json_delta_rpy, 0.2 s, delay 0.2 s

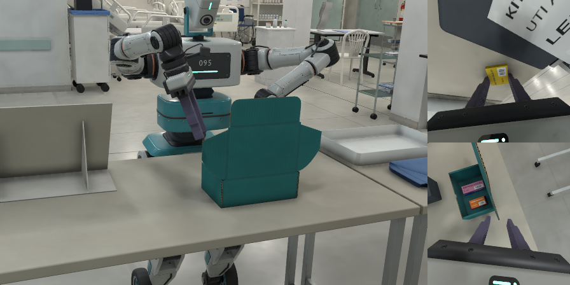R 658 -205 233, 14 33 -93, 89 -46 -4, 48. L 277 260 18, -29 44 -85, -83 -56 0, 53. Base. Camera 1892 -666 607, -89 36 -29, 37 93 3

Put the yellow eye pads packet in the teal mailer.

{"left": {"position": {"x": 0.0, "y": 0.0, "z": 22.8}, "grip": 0.35}}
